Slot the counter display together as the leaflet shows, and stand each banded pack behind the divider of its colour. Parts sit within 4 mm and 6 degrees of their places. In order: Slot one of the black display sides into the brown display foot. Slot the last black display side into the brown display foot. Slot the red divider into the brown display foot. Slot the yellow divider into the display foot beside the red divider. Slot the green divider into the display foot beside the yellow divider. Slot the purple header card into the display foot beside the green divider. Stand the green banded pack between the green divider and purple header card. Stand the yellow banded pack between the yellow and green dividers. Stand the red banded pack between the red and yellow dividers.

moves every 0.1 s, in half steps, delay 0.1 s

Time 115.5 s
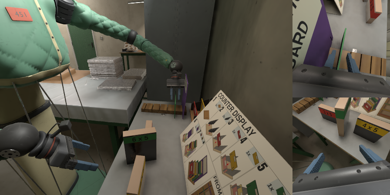C527 R449601335562571533557488419110e291575295 L543602444492584446402503519034e467510560

hold
hold
hold
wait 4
L496480499
L494464499
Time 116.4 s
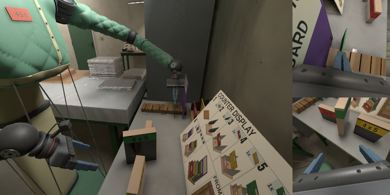C527 R449601335562571533557488419110e291575295 L543602444492584446402503519003e468510560

L486456501
L476456501
L466448503
L467438500
L478418492
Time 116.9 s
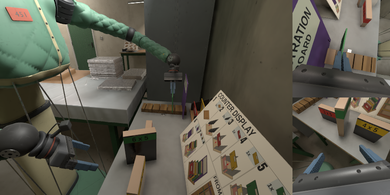C527 R449601335562571533557488419110e291575295 L538590445492584446402503519003e464505564

L495400485e506466507
L508390478e516464499
L515388473
L522394469500500502500
L532394467
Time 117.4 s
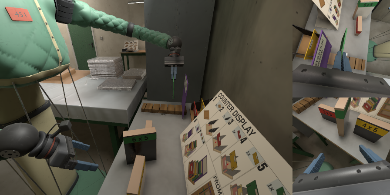C527 R449601335562571533557488419110e291575295 L540561439492584447402503519003e467495565

L540400463500500502500
L551406459
L565430456e561490447
L578452452500500500500e569492435
L587486454500500502500
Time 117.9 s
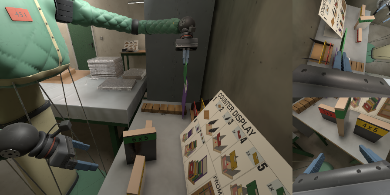C527 R449601335562571533557488419110e291575295 L556540428491584447402501519003e480492554

L589520457
L585548467500500500500
L580564474
L574574481
L568582484500498500500
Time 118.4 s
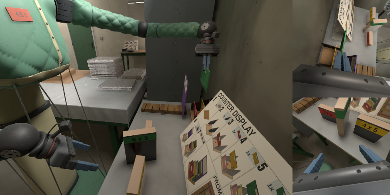C527 R449601335562571533557488419110e291575295 L578551420489584447402500520003e491497539

L561584488
L553580489
L535564493502500498500
L520548498
L506522501
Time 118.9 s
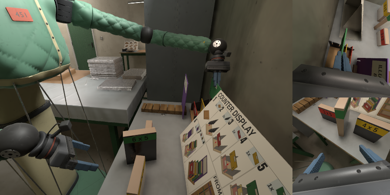C527 R449601335562571533557488419110e290575296 L593572418489584447402499520003e498508523

hold
hold
hold
hold
hold
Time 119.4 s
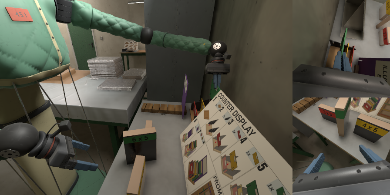C527 R449601335562571533557488419110e290575295 L593573418489584447402500519003e498508523

hold
hold
hold
L495506497
L495518495
L497522495
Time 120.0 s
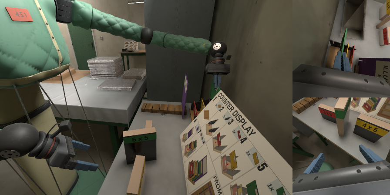C527 R449601335562571533557488419110e290575295 L592574418489584447402500519003e498509522

L497520496e507508482
L498524498e505508483
L498530502
L496538503
L496540503
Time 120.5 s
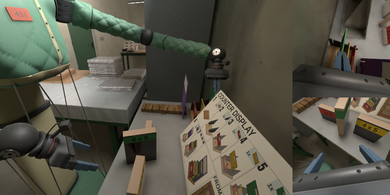C527 R449601335562571533557488419110e290574296 L592581417489584447402500519003e498511521

L498532500
L498526498
L498520498
L496516499
L496510499
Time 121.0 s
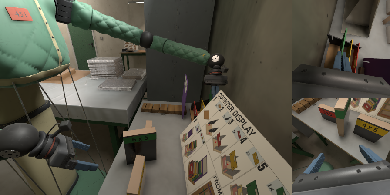C527 R449601335562571533557488419110e291574296 L593590417489584447402500519003e498515519

hold
hold
L496508501
L496516503
L496528503
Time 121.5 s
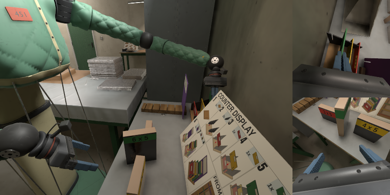C527 R449601335562571533557488419110e290574296 L592593418489584447402500520003e498516518

L496532501
L496532501
L496532501
L498526502
L498520502498500500500
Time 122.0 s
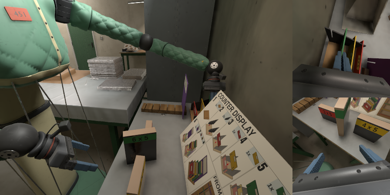C527 R449601335562571533557488419110e291574296 L592599417490585448402500519003e498519516

L496512503
L496512503
hold
L496510501
L496506501
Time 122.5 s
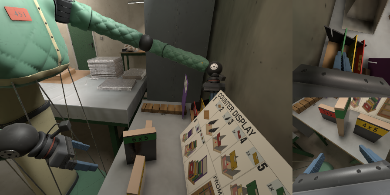C527 R449601335562571533557488419110e291575295 L592600418489584447402500520003e497520515

L496502501
hold
hold
hold
L486500503
L476498505
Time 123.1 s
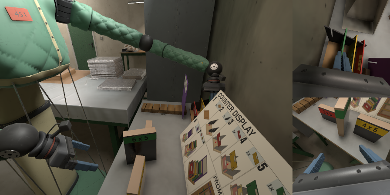C527 R449601335562571533557488419110e291574295 L592600418489584447402500520003e497520516

L471498506
L473496506
L482496504
L492498500500500500521
hold
